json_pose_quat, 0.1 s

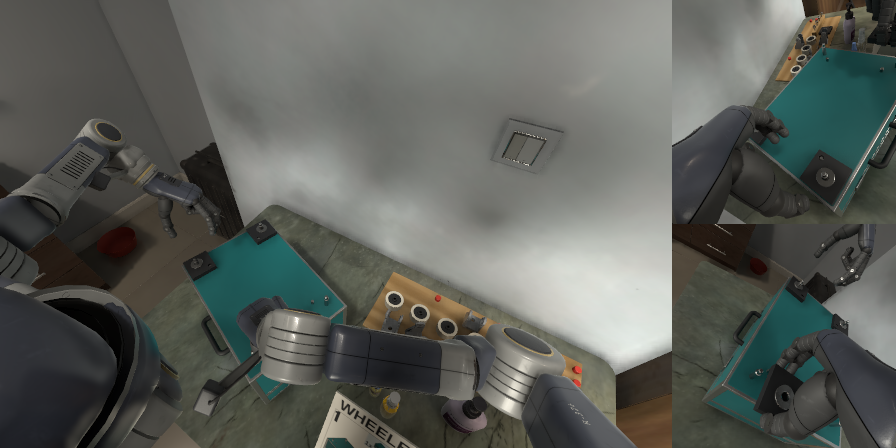R 246 220 248, -1 -1 -100, 49 87 -1, 53, tips 16 9 125, 24 77 125, 7 77 126, -10 43 56, -22 41 51. L 406 496 273, -23 -13 -97, -51 86 0, 72, tips 15 -3 125, 24 -90 125, 7 -90 125, -10 -40 66, -22 -39 59. Base. Camera 107 32 781, 63 24 -74, 36 -93 0
{"right": {"position": [0.246, 0.220, 0.248], "rotation": [0.003, -0.252, -0.968, 0.005], "gripper": 0.053, "thumb": [0.016, 0.009, 0.125], "index": [0.024, 0.077, 0.125], "middle": [0.007, 0.077, 0.126], "ring": [-0.010, 0.043, 0.056], "little": [-0.022, 0.041, 0.051]}, "left": {"position": [0.406, 0.496, 0.273], "rotation": [0.127, 0.262, -0.956, 0.032], "gripper": 0.072, "thumb": [0.015, -0.003, 0.125], "index": [0.024, -0.090, 0.125], "middle": [0.007, -0.090, 0.125], "ring": [-0.010, -0.040, 0.066], "little": [-0.022, -0.039, 0.059]}, "base": [0.000, 0.000, 0.000]}

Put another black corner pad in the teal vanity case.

{"right": {"position": [0.231, 0.250, 0.251], "rotation": [0.004, -0.250, -0.968, 0.001], "gripper": 0.039, "thumb": [0.017, 0.033, 0.122], "index": [0.023, 0.065, 0.123], "middle": [0.006, 0.064, 0.122]}, "left": {"ring": [-0.010, -0.041, 0.066], "little": [-0.021, -0.039, 0.059]}, "base": [0.000, 0.000, 0.001]}
